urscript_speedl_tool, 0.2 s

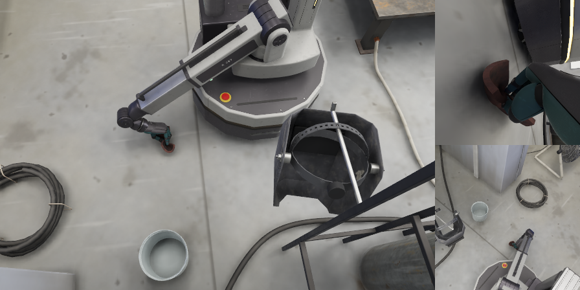R -238 1411 622, 23 87 -44, 90 -1 45, 0, tips 17 47 116, 20 61 122, 4 55 122, -12 53 120, -28 54 107. Camera 1433, 1 92 39, 100 -1 0

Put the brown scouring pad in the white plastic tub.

speedl(in_tool([-0.034, 0.001, -0.065, -0.01, -0.01, 0.00]), a=5)
rq_move(255)
set_thumb([0.006, 0.018, -0.009])
set_index([-0.001, -0.012, -0.004])
set_middle([0.000, -0.005, 0.000])
set_ring([0.000, 0.000, 0.000])
set_little([0.000, 0.000, 0.000])
